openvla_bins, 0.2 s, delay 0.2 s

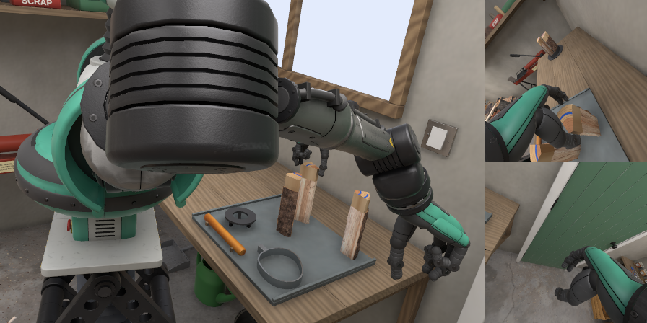R 258 162 589, -9 93 37, 98 1 21, 42, tips 15 18 125, 24 75 126, 7 75 125, -10 40 66, -21 39 60. L 205 15 1193, -10 92 38, 63 35 -69, 75, tips 15 -2 124, 24 -92 125, 7 -92 125, -10 -40 66, -21 -39 60. Base. Camera 643, 11 -92 -38

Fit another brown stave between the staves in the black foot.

128 128 128 128 128 128 111 128 128 128 128 128 128 128 128 128 128 128 128 128 128 128 128 128 128 128 128 128 179 128 123 128 128 133 128 128 133 128 128 128 128 128 128 128 128 128 128
